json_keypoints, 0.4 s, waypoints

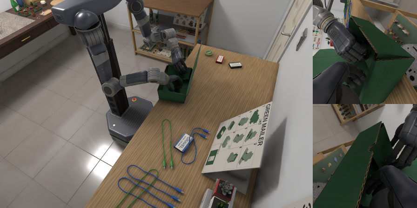R 509 -85 19, 47 3 -88, -9 100 -1, 26, tips 14 26 125, 20 65 124, 4 69 125, -13 70 122, -27 73 109. L 495 67 63, 64 13 -75, -21 98 0, 60, tips 15 -10 125, 21 -87 126, 4 -83 125, -13 -84 121, -27 -83 111. Base. Camera 810 -815 848, -33 54 -77, 88 47 -5
{"right": {"points": [451.9, -89.2, 124.3, 510.7, -108.0, 18.9, 506.6, -62.4, 18.4], "thumb": [14.5, 26.2, 124.5], "index": [19.7, 64.7, 123.9], "middle": [3.8, 69.2, 125.3], "ring": [-12.7, 70.3, 121.8], "little": [-27.3, 72.7, 109.3]}, "left": {"points": [418.2, 50.4, 154.0, 486.8, 105.7, 63.3, 503.6, 27.4, 63.6], "thumb": [15.3, -10.0, 124.6], "index": [21.5, -86.5, 125.8], "middle": [4.0, -83.5, 125.0], "ring": [-12.9, -83.8, 121.5], "little": [-26.7, -82.8, 110.9]}, "base": [0.0, 0.0, 0.000]}

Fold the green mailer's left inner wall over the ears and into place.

{"right": {"points": [453.2, -89.0, 116.9, 511.2, -110.7, 11.2, 506.9, -61.8, 10.1], "thumb": [14.7, 24.8, 124.7], "index": [21.4, 69.5, 125.2], "middle": [3.8, 68.8, 125.3], "little": [-27.5, 73.1, 109.2]}, "left": {"points": [429.2, 50.6, 141.0, 487.2, 100.7, 41.6, 502.9, 28.5, 41.8], "thumb": [15.3, -15.0, 124.6], "index": [21.4, -87.5, 125.8], "middle": [4.0, -78.5, 125.0], "ring": [-12.9, -78.8, 121.5], "little": [-27.2, -86.0, 108.8]}}
